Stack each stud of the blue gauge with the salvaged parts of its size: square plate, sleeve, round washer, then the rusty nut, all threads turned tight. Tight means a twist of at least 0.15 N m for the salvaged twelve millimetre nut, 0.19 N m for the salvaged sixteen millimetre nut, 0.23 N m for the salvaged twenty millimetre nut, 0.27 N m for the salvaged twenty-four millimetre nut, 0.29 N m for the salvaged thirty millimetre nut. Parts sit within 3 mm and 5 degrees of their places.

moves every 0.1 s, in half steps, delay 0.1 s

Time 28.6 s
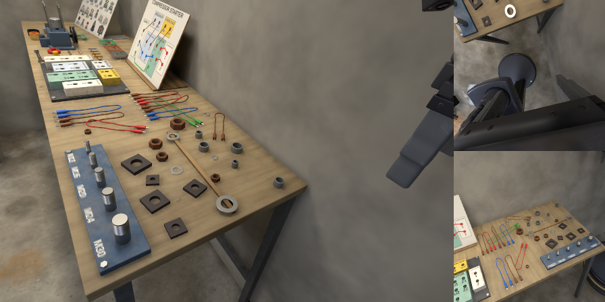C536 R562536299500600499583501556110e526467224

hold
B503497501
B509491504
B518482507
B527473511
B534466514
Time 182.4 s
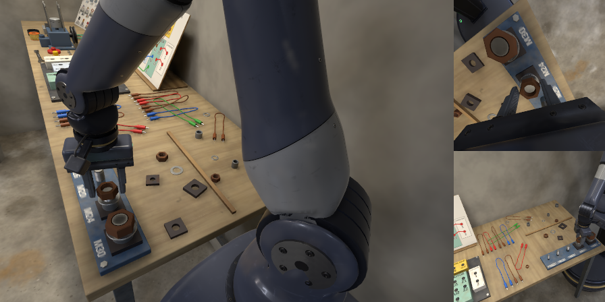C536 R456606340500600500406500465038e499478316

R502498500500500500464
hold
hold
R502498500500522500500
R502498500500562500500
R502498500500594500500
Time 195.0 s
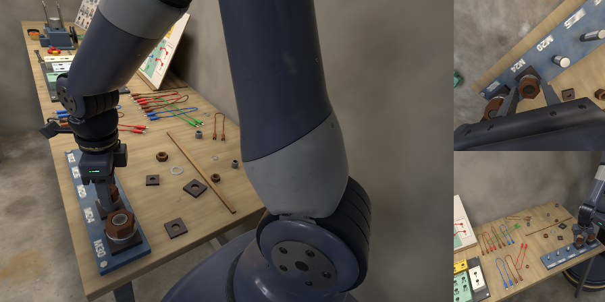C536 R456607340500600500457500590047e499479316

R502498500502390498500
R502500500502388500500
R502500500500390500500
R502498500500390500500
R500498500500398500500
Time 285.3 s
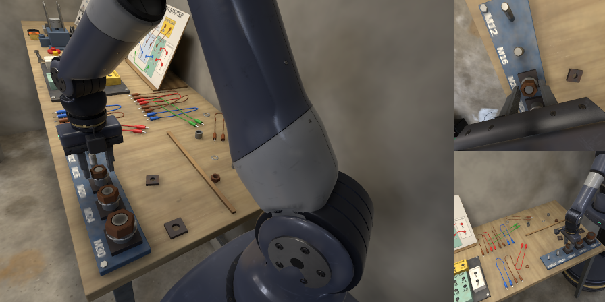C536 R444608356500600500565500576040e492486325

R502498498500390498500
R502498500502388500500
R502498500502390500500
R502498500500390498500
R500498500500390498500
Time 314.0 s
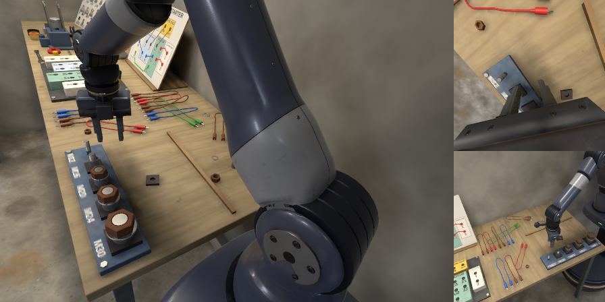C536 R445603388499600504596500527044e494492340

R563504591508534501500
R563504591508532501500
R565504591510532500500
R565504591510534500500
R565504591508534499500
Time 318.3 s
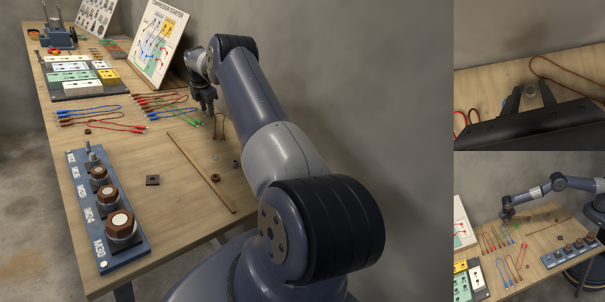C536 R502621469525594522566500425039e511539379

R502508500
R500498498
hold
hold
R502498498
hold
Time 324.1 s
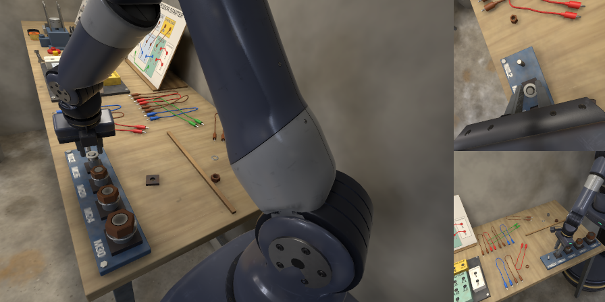C536 R433608373483594529587500550026e489488326

R502508498
R502508500
R502506500
hold
hold
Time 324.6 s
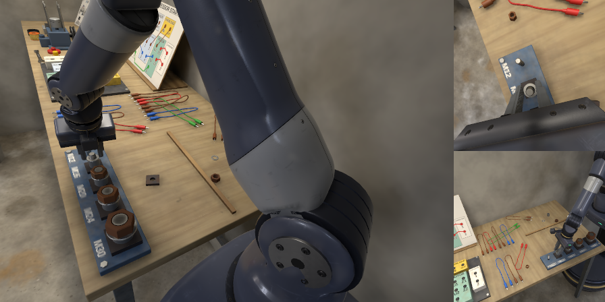C536 R433610373483594529587500550026e488489326

R502500500500500500513
hold
hold
hold
hold
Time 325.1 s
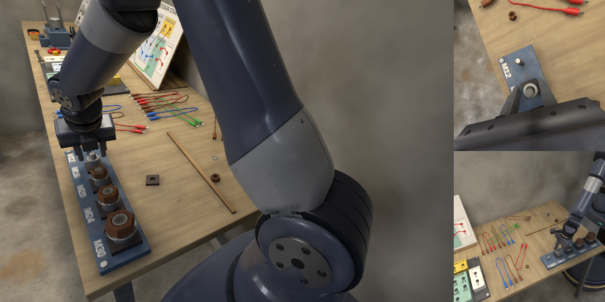C536 R433610373483594529587500550039e488489327

hold
R502490498
R504482499
R510472500
R518466501500498500500
R538472502498490500500
R560484503496480497497
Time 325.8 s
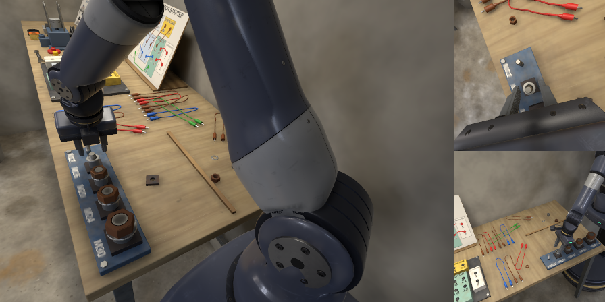C536 R435604373483594529586500551039e494485325

R572494503495472495500
R579500502493468493500
R581504502493466493500
R581506502495464493500
R581506502495464493500
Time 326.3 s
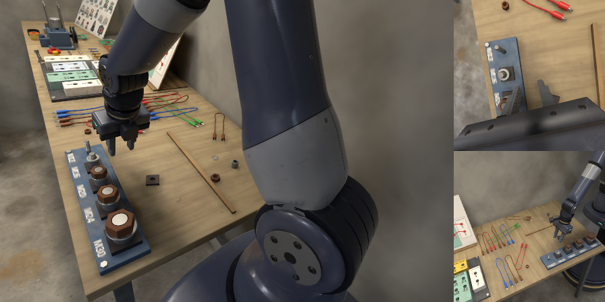C536 R455604373481597518568500573036e505480327

R583506503495466491500
R583508503495464491500
R581506502495464491500
R583506503497466491500
R585508503498466490500
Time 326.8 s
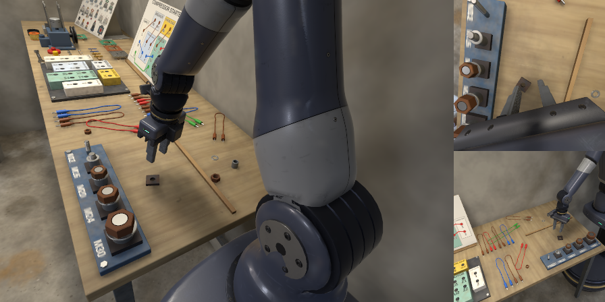C536 R477605374483598507540500591036e515478330

R583508503498464490500
R583508503498464490500
R582508504500466490500
R578510504500466490500
R574514503500464490500
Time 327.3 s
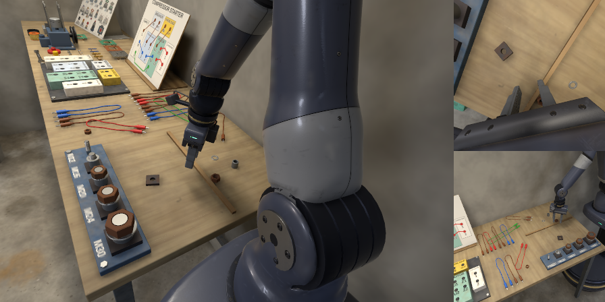C536 R500608375490600501508500600036e523477334

R564518504502466490500
R548522503502466488500
R534524501502466488500
R518520501501476492500
R506514501503486496500
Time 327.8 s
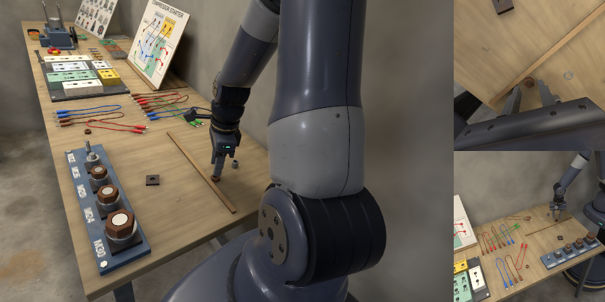C536 R513613376499600500476500597036e525480339

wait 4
R500500498
hold
hold
hold
R498500498
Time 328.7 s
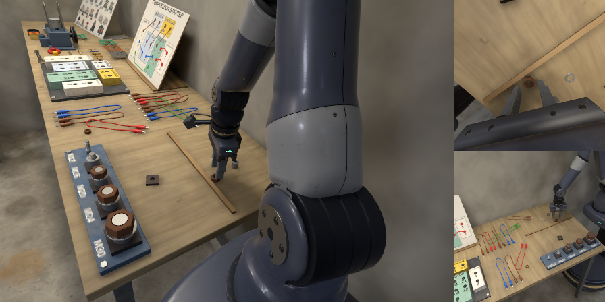C536 R513615376500600501473499596036e524480340

R496500497500502500500
R496502497
R498506498500502500500
R500508498
R502510500
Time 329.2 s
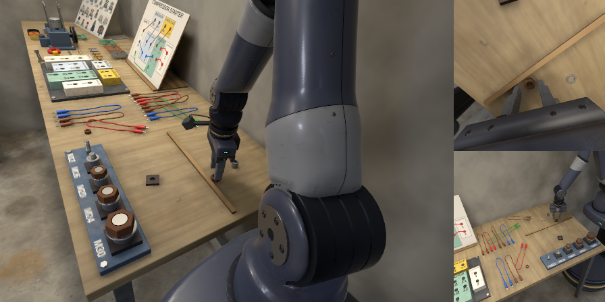C536 R513616375500600501474499597036e524481340

R502510500
R500510500
R500508498
R500508498
R502510500
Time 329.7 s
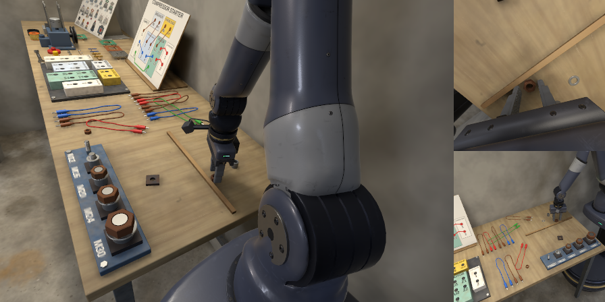C536 R513619375500600501474499597036e523482343

R502510500
R500510500
R500500500
hold
hold
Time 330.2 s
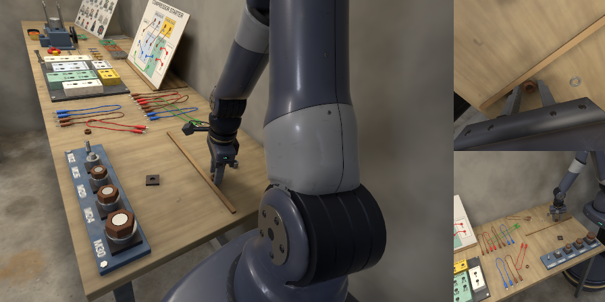C536 R513620376500600500474500597036e523483344

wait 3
R500486498
R500474498
R500470498
R500476500
R502486500
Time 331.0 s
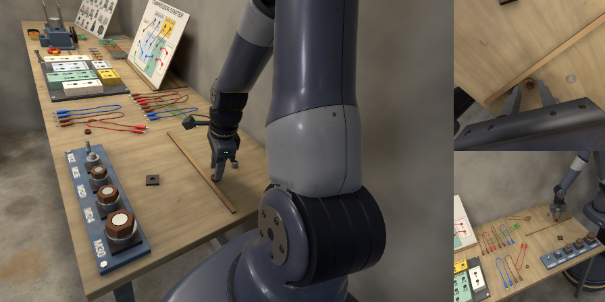C536 R513614375500600501474500597036e524480339

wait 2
R500500498
hold
R500504500
R500510500
R500510500
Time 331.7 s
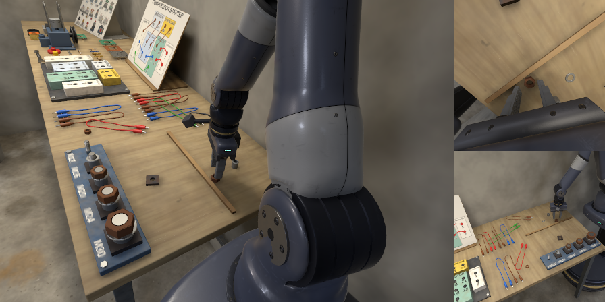C536 R513615375500600501474500597036e524480339

R502510498
R502510498
R500510500
R500508500
R500508500
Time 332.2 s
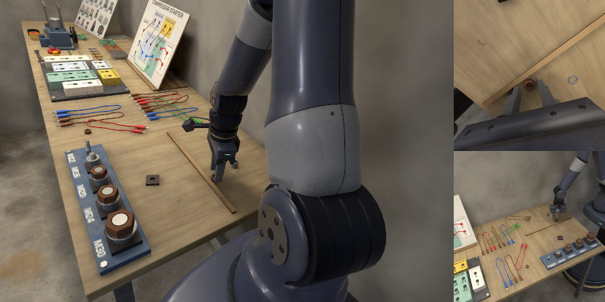C536 R513618375500600500474500597036e523482342

R502510498
R500510500
R500508500
R500508500
R502508498
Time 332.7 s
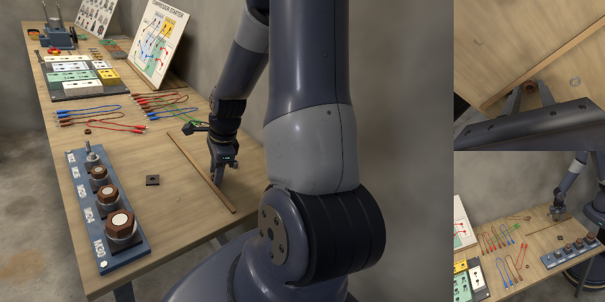C536 R513620375500600500474500597036e523483344

R500500500
hold
hold
R502500498
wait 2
R502486498
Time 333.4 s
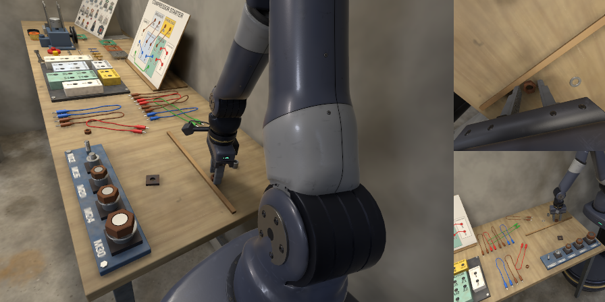C536 R513620375500600500474500597036e523483344

R502474498
R500472498
R500476500
R500486500
hold
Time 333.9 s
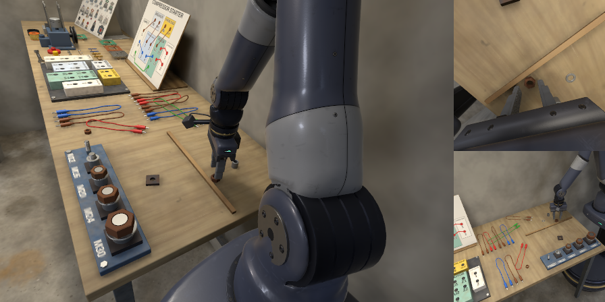C536 R513614375500600501474499597036e524480339

hold
hold
R502504500
R502508500500498500500
R502510500
R500510500
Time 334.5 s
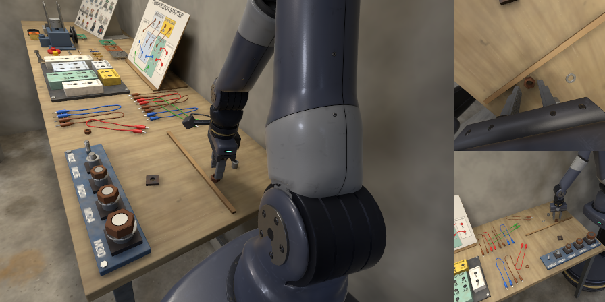C536 R513615376500600501473500596036e524480340

R500510498
R500508498
R502508500
R500508500
R500510500
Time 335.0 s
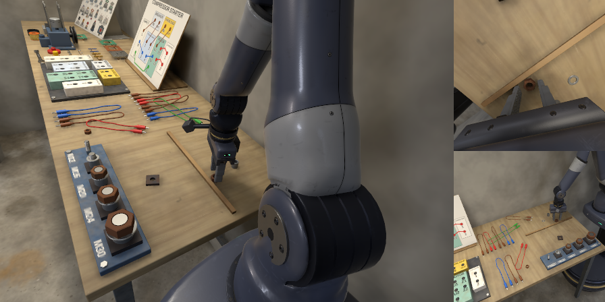C536 R513618376500600501473500596036e523482342

R500510498
R502510498
R502508498
R500508500
R500500500
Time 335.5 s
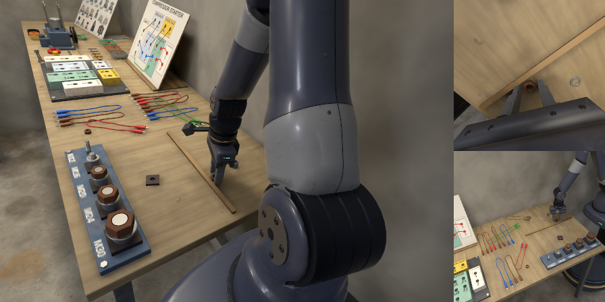C536 R513620375500600500473500596036e523483344

hold
hold
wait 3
R500486500
R500474500
R502470498
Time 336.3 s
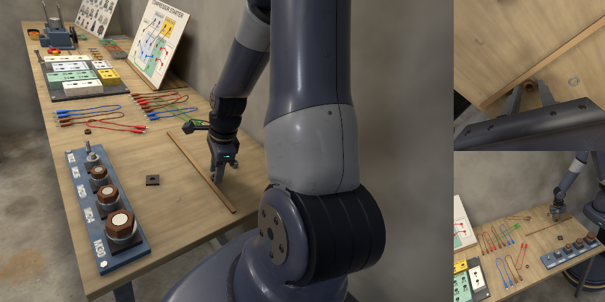C536 R513617376500600500473500596036e523481341

R502476498
R500488498
R500496500
hold
hold
R502498500500500500496
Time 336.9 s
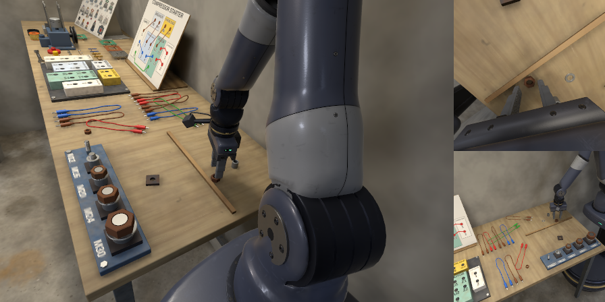C536 R513614375500600500473500596036e524480339

R502500500500496500500
R504504501500492500500
R506506501
R508506503
R504506501
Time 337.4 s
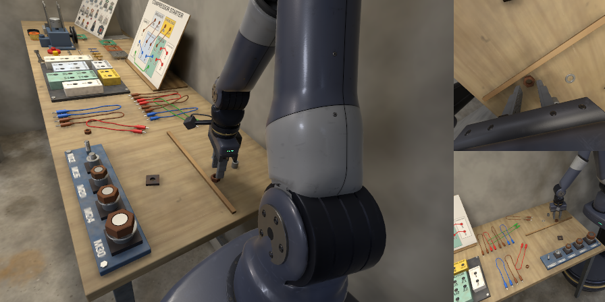C536 R514615376500600500470500595032e525480340

R502508500
R500510498
R500510498
R500508498
R502508500
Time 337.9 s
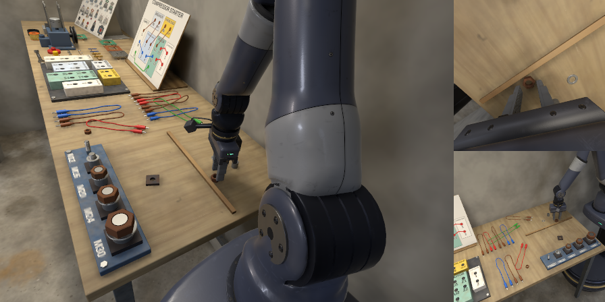C536 R514618376500600500470500595032e524482342

R502508500
R500508500
R500510500
R500510500
R502508500
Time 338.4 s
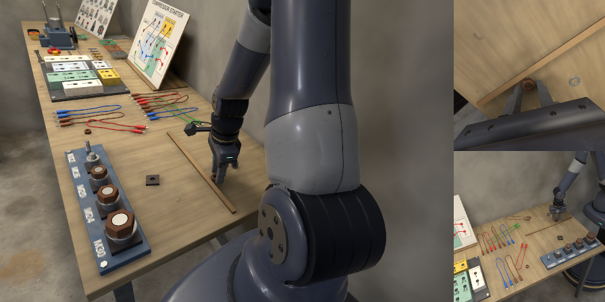C536 R514620376500600500470500595032e523483344

R500508498
hold
hold
R502500500500500500467
hold
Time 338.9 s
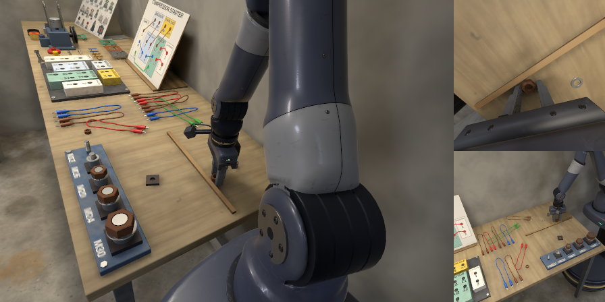C536 R514621376500600500470500595027e523484345

hold
hold
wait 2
R500494498
R500488498
R496480499
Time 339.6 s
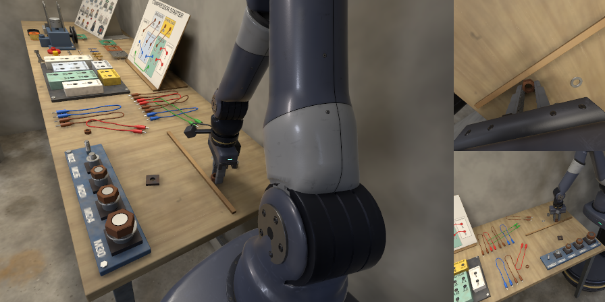C536 R514620376500600500470500595023e523483344

R492472499500498500500
R478470499500488500500
R462472496500478500500
R450476496500470500500
R444480497500464500500
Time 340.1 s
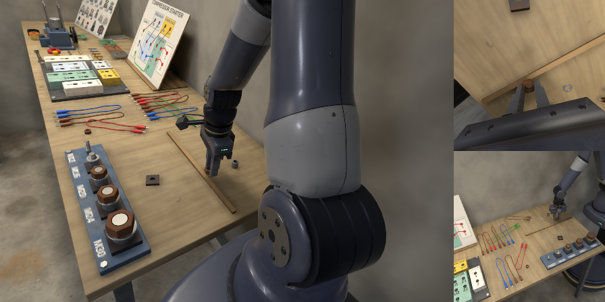C536 R506613375500600500456500590023e521480338

R440484497500462500500
R440486497500462502500
R440486497500462502500
R442488495500462500500
R440488497500462500500
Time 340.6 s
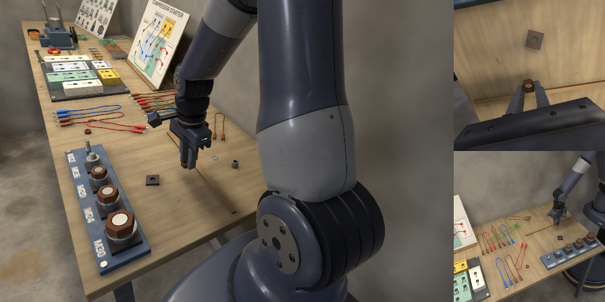C536 R490610375500600500427500568023e514480335

R440488497500462500500
R440488497500462500500
R440488495500462502500
R442488495500462502500
R442488497500462500500
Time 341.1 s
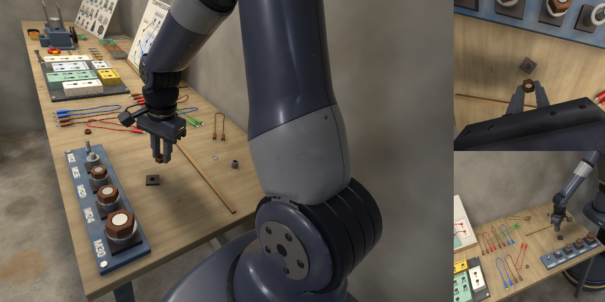C536 R473607374500600500407500538023e507482333

R440488497500462500500
R440488497500464500500
R442488497500464500500
R442488497500462502500
R440488495500462502500
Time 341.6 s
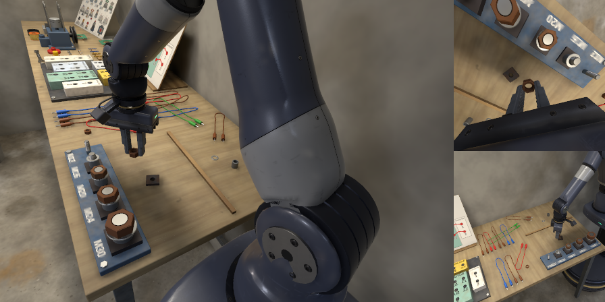C536 R456604373500600500400500502023e499485332

R440488495500464500500
R440490497500462500500
R440492497500462500500
R444494497500462502500
R450500496500462502500
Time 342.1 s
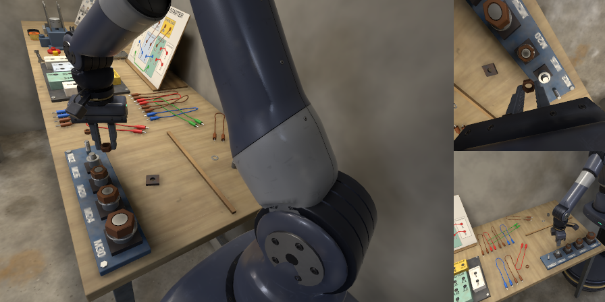C536 R440601372500600500406500467023e491489331

R460506498500462500500
R472510500502462500500
R486510498500468500500
R494508497500476502500
R500506500500488502500
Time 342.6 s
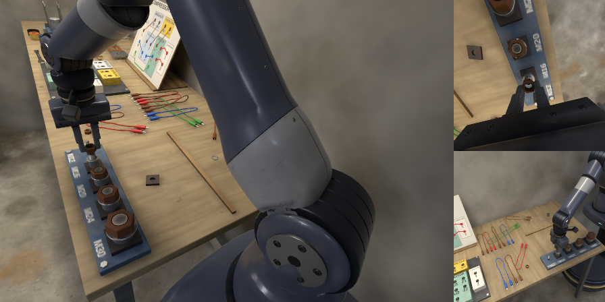C536 R432604372500600500420500439023e487493332

R504506501
hold
hold
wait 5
R504498499
R504502499
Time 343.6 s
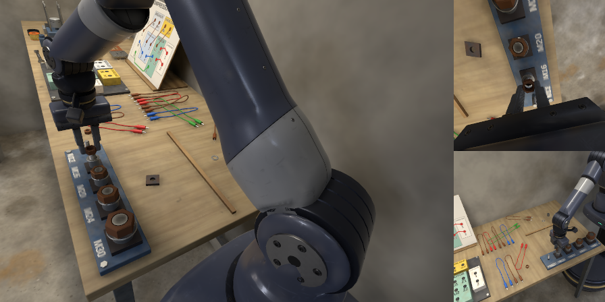C536 R433605372500600500421500438023e486493333

R504504499
R502508498
R502508500
R502508500
R504506499
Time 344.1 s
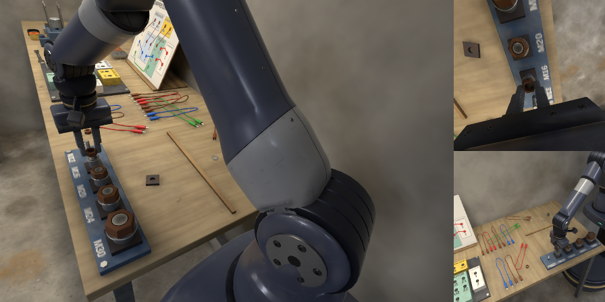C536 R433607372500600500421500438023e486494333

R502498500
hold
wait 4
R504498499500500500513
hold
hold
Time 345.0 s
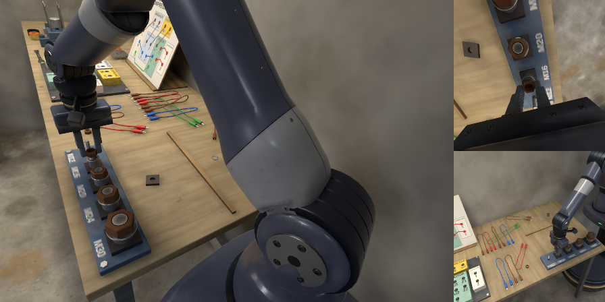C536 R433607372500600500421500438034e486494333

hold
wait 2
R505498497
R507498493
hold
R505498497
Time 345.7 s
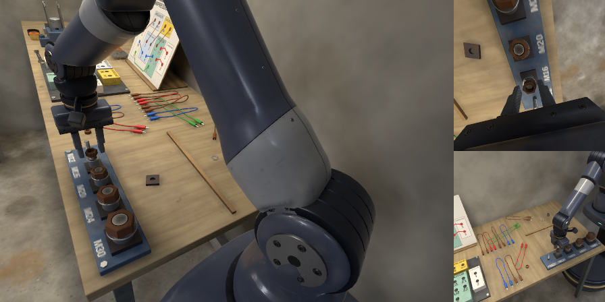C536 R434607371500600500421500438036e486494333

hold
hold
R502498500502500500464
hold
hold
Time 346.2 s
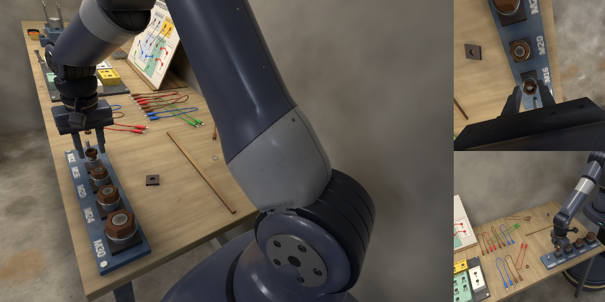C536 R434607371500600500421500438031e486493332

hold
hold
hold
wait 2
R502498500500538500500
R502498500498578500500
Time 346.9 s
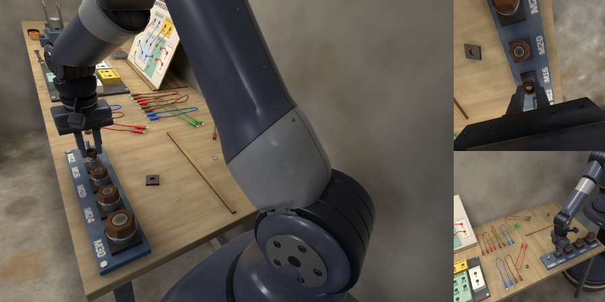C536 R434607371500600500415500448023e486493332

R502498500498596500500
R504498501500602502500
R504498501500602502500
R504498501498604502500
R504498501498602502500
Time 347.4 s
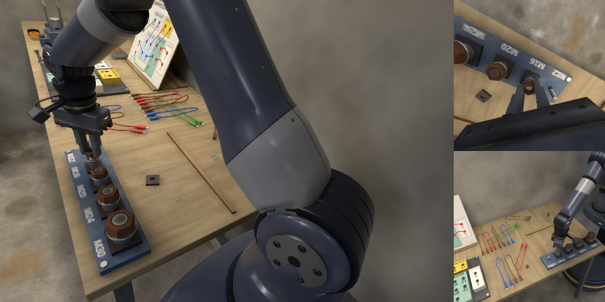C536 R434607371501600500408500538023e486494332

R504498501500604502500
R504498501500602502500
R504498501500604502500
R504498501500604502500
R506498501500604502500
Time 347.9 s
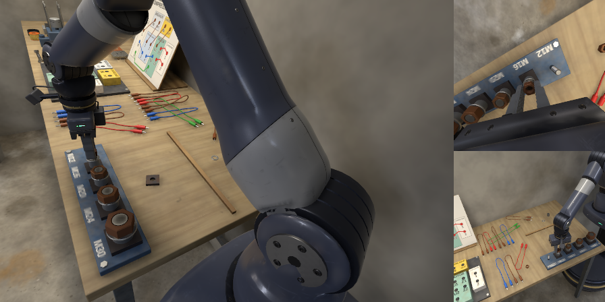C536 R433607371501600500480500598023e486494332

R506498499500602502500
R506498499500604502500
R506498499500604502500
R504498499500602502500
R504498499500604502500
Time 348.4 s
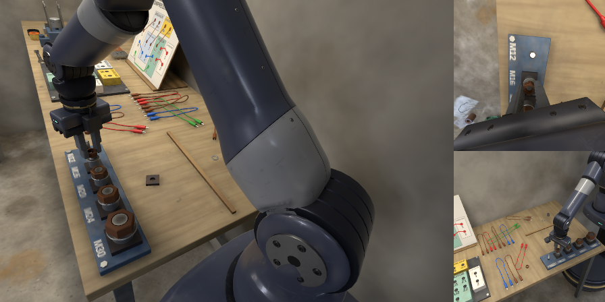C536 R433607371501600500570499572023e486494332

R504498499500604502500
R504498499500604502500
R504498499500602502500
R504498499500604502500
R504498499499604504500
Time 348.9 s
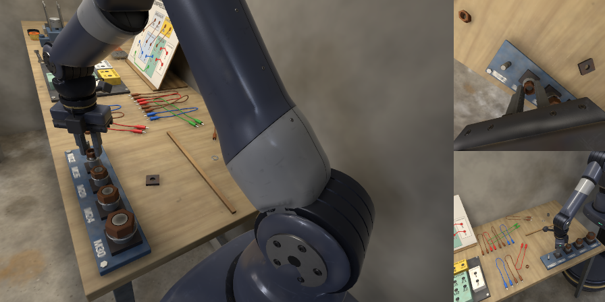C536 R434607371501600500599499483023e486494332

R504498499499604504500
R502498498500604502500
R502498498500604502500
R502498498500602502500
R502498498500604502500
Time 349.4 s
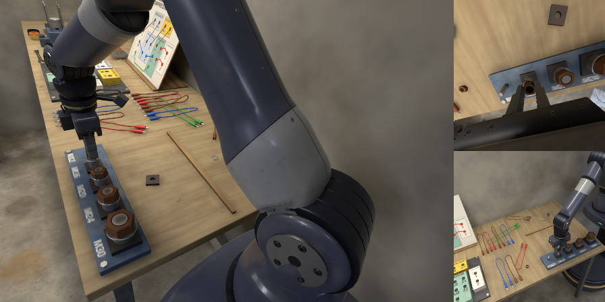C536 R434607371501600500541500409023e486494332

R502498498499600504500
R502498498499586504500
R502498500500568502500
R502498500500538502500
R502498500500514502500
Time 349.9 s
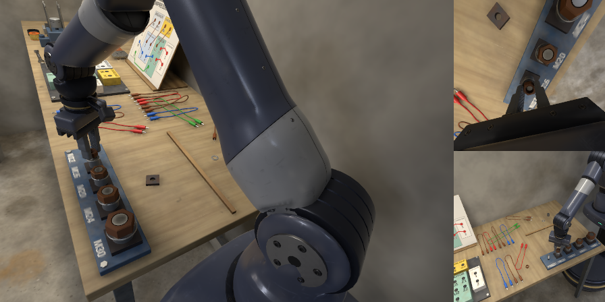C536 R434607371500600500473500404023e486494332

hold
hold
R502498500500500500510
hold
hold
